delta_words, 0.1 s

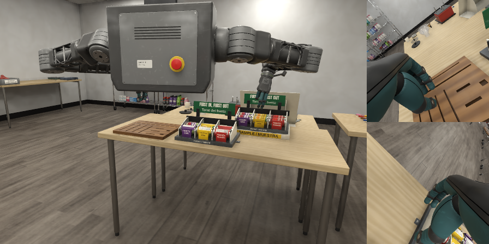R 419 213 1292, -13 95 27, -37 20 -91, 58, tips 15 10 124, 24 83 126, 6 84 125, -10 40 66. L -244 209 1437, 6 99 9, -40 10 -91, 16, tips 15 -31 125, 24 -62 126, 6 -62 126, -10 -40 66. Base. Camera 431, 0 24 97, 100 0 0

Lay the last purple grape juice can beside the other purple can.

done
